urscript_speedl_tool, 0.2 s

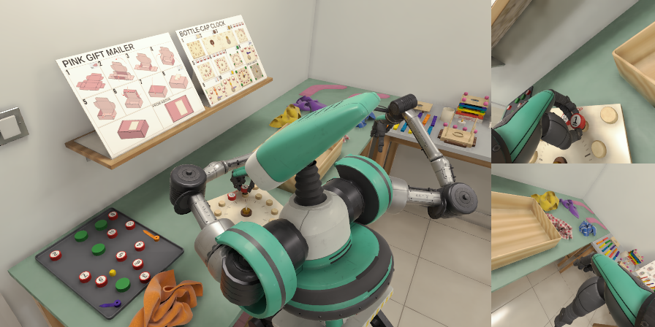R 502 617 1099, -2 100 -1, 11 1 99, 96, tips 15 -12 123, 21 106 124, 4 106 125, -13 107 122, -28 104 102. L 0 753 984, -1 100 -1, 89 1 -45, 22, tips 14 -28 124, 24 -66 125, 6 -63 125, -10 -43 56, -22 -41 51. Base. Camera 824, 0 55 84, 100 -1 0

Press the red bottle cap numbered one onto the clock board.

speedl(in_tool([0.000, 0.000, 0.000, 0.00, 0.00, 0.00]), a=5) # right
rq_move(0) # right
set_thumb([0.000, 0.000, 0.000]) # right
set_index([0.000, 0.000, 0.000]) # right
set_middle([0.000, 0.000, 0.000]) # right
set_ring([0.000, 0.000, 0.000]) # right
set_little([0.000, 0.000, 0.000]) # right
speedl(in_tool([0.002, 0.000, 0.013, -0.02, 0.00, -0.06]), a=5) # left
rq_move(238) # left
set_thumb([0.000, 0.000, 0.000]) # left
set_index([0.000, 0.000, 0.000]) # left
set_middle([0.000, 0.000, 0.000]) # left
set_ring([0.000, 0.000, 0.000]) # left
set_little([0.000, 0.000, 0.000]) # left
set_base([0.000, 0.000, 0.00])
